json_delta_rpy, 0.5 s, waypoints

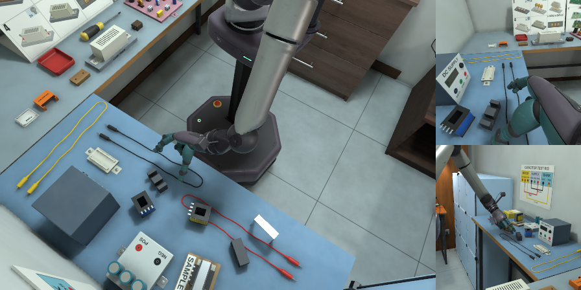R 550 136 75, 63 -12 -77, -19 -98 0, 96, tips 15 -9 124, 24 102 125, 6 102 125, -10 40 66, -21 39 60. Camera 767 441 839, -40 -28 -87, -65 76 6

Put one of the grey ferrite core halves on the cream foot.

{"arm": {"position": {"x": 7.6, "y": -2.2, "z": -9.5}, "rotation": {"roll": 0.3, "pitch": 0.3, "yaw": 0.0}, "thumb": {"thumb_x": 0.0, "thumb_y": -0.1, "thumb_z": 0.2}, "index": {"index_x": -0.1, "index_y": 0.0, "index_z": 0.0}, "ring": {"ring_x": -0.1, "ring_y": 0.1, "ring_z": -0.3}, "little": {"little_x": 0.3, "little_y": -0.2, "little_z": 0.2}}}
